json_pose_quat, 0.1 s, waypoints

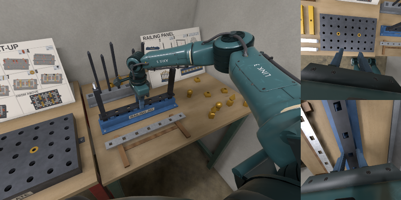R 555 -208 66, 1 0 -100, 100 0 1, 32. L 387 272 313, 33 -6 -94, -17 -99 0, 45. Base. Head -27 41. Camera 105 -38 507, 67 -34 -66, -45 -89 0
{"right": {"position": [0.555, -0.208, 0.066], "rotation": [0.003, 0.707, 0.707, 0.002], "gripper": 0.032}, "left": {"position": [0.387, 0.272, 0.313], "rotation": [0.014, 0.981, -0.085, 0.171], "gripper": 0.045}, "base": [0.000, 0.000, 0.000], "head": [-0.463, 0.719]}

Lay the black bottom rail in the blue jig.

{"right": {"position": [0.555, -0.208, 0.065], "rotation": [0.000, 0.712, 0.703, 0.002], "gripper": 0.045}, "left": {"rotation": [0.013, 0.981, -0.089, 0.173]}, "base": [0.000, 0.001, -0.001]}
